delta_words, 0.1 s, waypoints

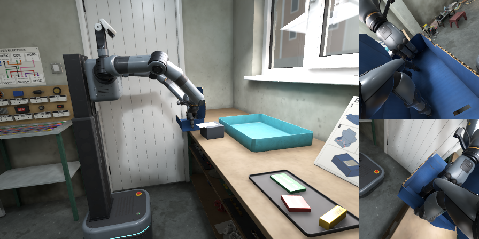R 58 354 1264, 5 97 -24, -20 25 95, 4, tips 14 33 123, 24 54 121, 6 53 117, -14 45 58. L 70 374 1407, 5 100 -2, -16 3 99, 66, tips 15 8 123, 29 -105 123, 6 -44 75, -13 -40 67. Base. Camera 1192, -1 23 97, 100 6 0

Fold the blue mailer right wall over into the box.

R right 4 down 4 tipaway 7 cw 1 tipleft 1 close 4t505536482i500496499m500491494r500499499 L down 14 away 3 tipaway 1 ccw 1 close 17t503498501i499507503m500500500r500500500 B500500500
